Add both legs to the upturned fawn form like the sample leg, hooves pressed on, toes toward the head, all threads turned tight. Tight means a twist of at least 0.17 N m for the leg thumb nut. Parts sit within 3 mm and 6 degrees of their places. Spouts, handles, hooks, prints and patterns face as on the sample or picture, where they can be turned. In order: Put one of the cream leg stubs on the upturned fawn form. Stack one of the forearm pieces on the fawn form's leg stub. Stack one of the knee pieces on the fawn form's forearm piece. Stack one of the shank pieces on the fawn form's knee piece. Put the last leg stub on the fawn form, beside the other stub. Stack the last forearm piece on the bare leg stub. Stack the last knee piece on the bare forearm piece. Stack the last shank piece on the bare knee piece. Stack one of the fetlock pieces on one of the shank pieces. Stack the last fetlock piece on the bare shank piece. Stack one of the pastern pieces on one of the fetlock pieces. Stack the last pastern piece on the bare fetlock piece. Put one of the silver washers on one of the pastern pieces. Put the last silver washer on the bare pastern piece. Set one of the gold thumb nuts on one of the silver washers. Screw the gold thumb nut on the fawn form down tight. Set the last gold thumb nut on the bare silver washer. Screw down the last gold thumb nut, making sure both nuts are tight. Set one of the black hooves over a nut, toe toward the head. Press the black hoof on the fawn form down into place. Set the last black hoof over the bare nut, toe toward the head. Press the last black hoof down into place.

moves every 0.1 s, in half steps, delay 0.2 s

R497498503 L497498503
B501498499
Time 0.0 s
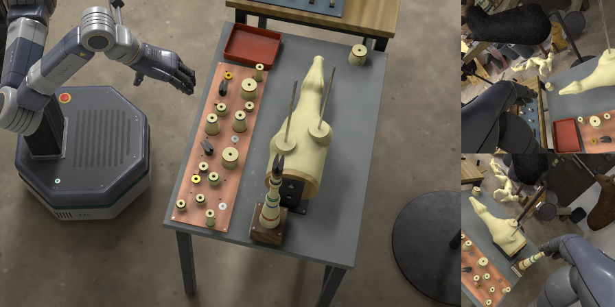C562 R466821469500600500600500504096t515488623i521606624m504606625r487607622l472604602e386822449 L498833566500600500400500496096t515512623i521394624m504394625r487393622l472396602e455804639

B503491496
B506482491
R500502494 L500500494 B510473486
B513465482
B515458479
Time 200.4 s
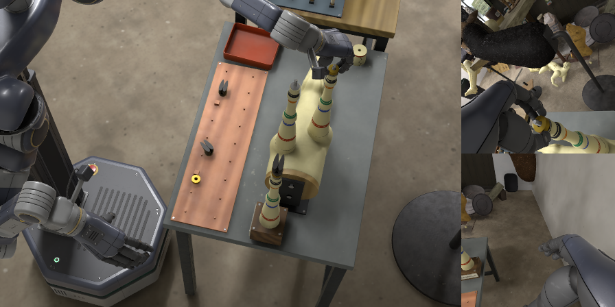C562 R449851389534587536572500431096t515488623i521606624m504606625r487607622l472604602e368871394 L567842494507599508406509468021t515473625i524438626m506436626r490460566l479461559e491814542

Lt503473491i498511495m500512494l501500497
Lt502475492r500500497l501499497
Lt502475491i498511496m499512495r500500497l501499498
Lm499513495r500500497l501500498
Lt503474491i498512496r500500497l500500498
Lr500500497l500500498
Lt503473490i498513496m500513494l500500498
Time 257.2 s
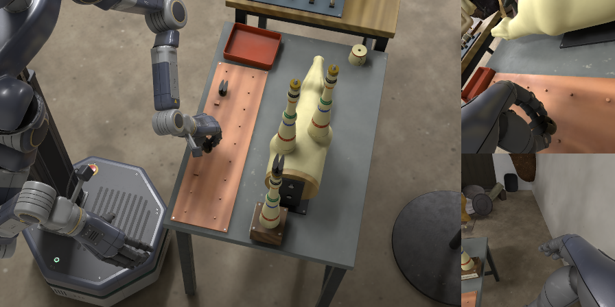C562 R449851389534587536572500431096t515488623i521606624m504606625r487607622l472604602e368871394 L489944500500600500415500447020t515475624i524439626m507440625r490460561l479460554e460871560

L544404500500516500500r500499498l500499498e535458522
L551406498500518500500e535454520
L552406496500518500500e534452518
L552408496500520500500r500499499l500499499e532452517
L551408498500520500500e532448519
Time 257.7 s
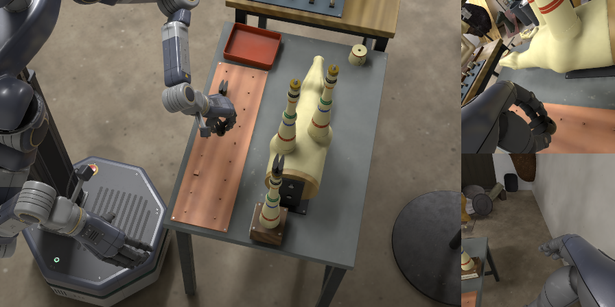C562 R449851389534587536572500431096t515488623i521606624m504606625r487607622l472604602e368871394 L501918499500600500409500459020t515474624i524439626m506440625r490459558l479459552e470859566

L551408498500520500500e530446517
L554406497498520499500r499499499e527446513
L554406497498520499500e523448512
L551408498500518500500e521446511
L551408498500518500500e520446505
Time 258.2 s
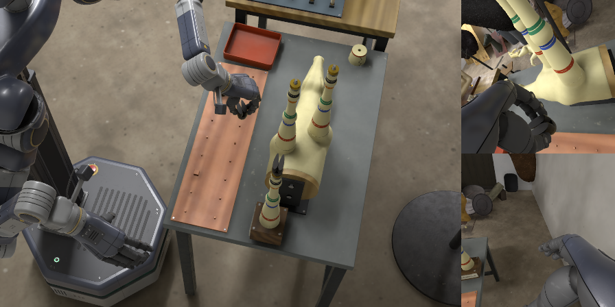C562 R449851389534587536572500431096t515488623i521606624m504606625r487607622l472604602e368871393 L516892498500600500402500478020t515474624i524439626m506440625r490458556l478459551e477845570

L552408496500520500500e518448504
L553408499500520500500e517450499
L551406498499520497500e515448499
L551406498499520497500e514448496
L551408498500520500500e514450490
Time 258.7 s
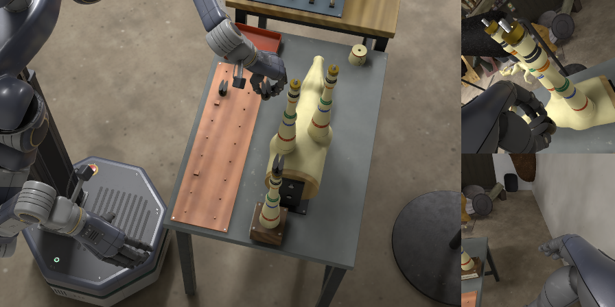C562 R449851389534587536572500431096t515488623i521606624m504606625r487607622l472604602e368871394 L531867497500600500400500496020t515474624i524439626m506440625r490458556l478459551e482830571

L552408496500520500500e513452487
Re501500496 L553408499500518500500e515450482
L556408498500520500500e515450475
L558414496498520499500e513452468
L565432496499520497500
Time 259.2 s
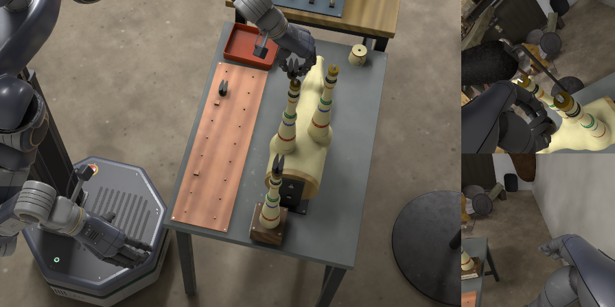C562 R449851389534587536572500431096t515488623i521606624m504606625r487607622l472604602e368871394 L546842496499600501401499515020t515474624i524439626m506440625r490458556l478459551e486816567

L570454498501520498500
L566478499501516498500
L553494499501512498500
L536500500501508498500t503484496i498509497r500499499
L521500501
